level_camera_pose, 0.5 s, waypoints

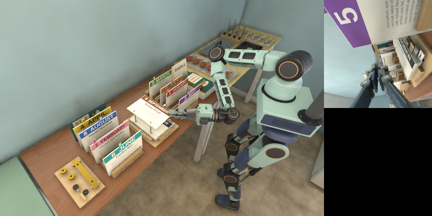R 66 642 636, -100 -1 4, -1 100 4, 3. Base. Camera 744, 2 69 72, 100 -2 0
R517660409400499504499600504003 B500500500

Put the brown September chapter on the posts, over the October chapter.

R517664409400500507500600500000
